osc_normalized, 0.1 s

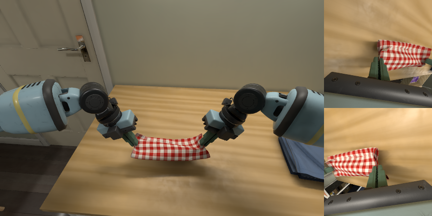R 532 -115 873, -3 41 -91, 5 -91 -41, 3. L 515 131 870, 2 -40 -92, 6 -92 40, 3. Base. Head 5 40. Camera 208 7 1292, 76 6 -65, 8 -100 0

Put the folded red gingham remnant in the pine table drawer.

[0.000, 0.000, 0.000, 0.000, 0.000, 0.000, 0.94, 0.000, 0.000, 0.000, 0.000, 0.000, 0.000, 1.00, -0.041, -0.016, 0.000, 0.000, 0.000]
